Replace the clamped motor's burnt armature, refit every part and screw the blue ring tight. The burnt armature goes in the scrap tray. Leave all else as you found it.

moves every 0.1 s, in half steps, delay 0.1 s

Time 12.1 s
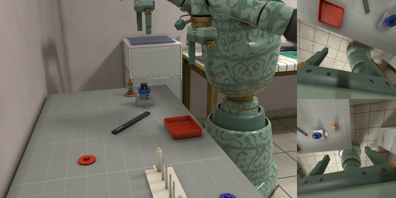C520 R493535564500600500470500595110e494481636 L539556486500600500469500595110e598520448

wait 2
Re500498500 Le502496501
R500502500e502494501 Le505492503
Re503490499 L502502501e507488504
Re504488500 Le509484505
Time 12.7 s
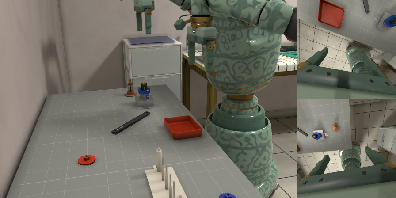C520 R493535564500600500470500595110e494480636 L539556486500600500469500595110e598520449

Re504484500 Le508482506
Re504482500 Le510478507
R502500501e504482500 L502498501e510476507
Re507482499 Le510478507
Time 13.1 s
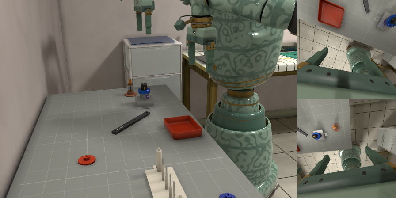C520 R493535564500600500470500595110e495476636 L539556486500600500469500595110e600516450

Re507482499 Le510478507
R502500501e505484498 L499498502e508480506
Re505484498 Le506482506
R502498501e504486500 Le506484506
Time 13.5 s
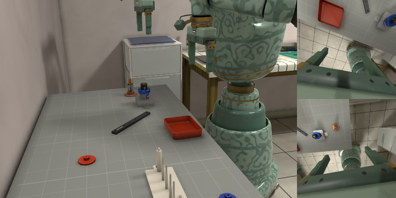C520 R493535564500600500470500595110e497472635 L539556486500600500469500595110e602511451

Re504490500 Le507486504
R502496501 L502496501
hold
R500498500 L500498500
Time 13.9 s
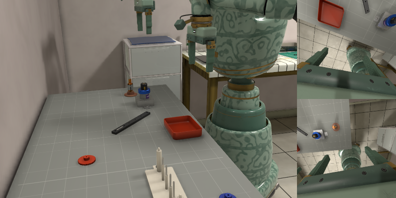C520 R493535564500600500470500595110e497470635 L539556486500600500469500595110e603508452

hold
hold
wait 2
B501502500
B505506501
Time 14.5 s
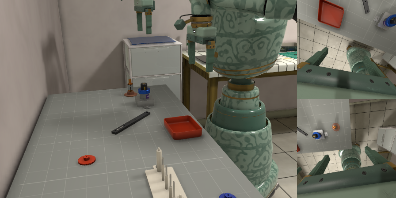C520 R493535564500600500470500595110e497470635 L539556486500600500469500595110e603508452

B509510502
B513515503
B516520504
B519524505
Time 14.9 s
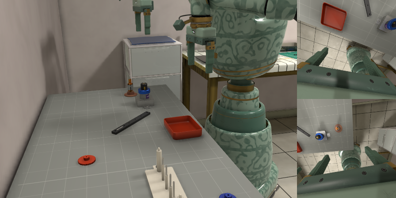C520 R491535559500600500470500595110e495470630 L538556481500600500468500595110e601508447

B521526506
B523528506
B524529506
B524529505
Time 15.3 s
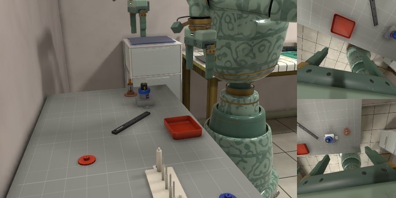C520 R487535543500600500468500595110e489470614 L534556466500600500466500594110e599508434

B524528506
B522527506
B520525505
B517521504
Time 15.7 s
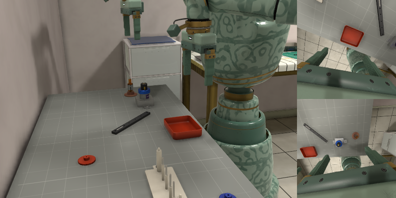C520 R482535526500600500466500594110e483470597 L531556449500600500465500594110e596508418

B514517503
B511513502
B506508502
hold
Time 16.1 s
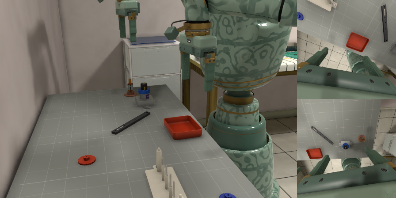C520 R479535515500600500465500594110e479470586 L528556439500600500464500593110e594508409

hold
hold
hold
hold
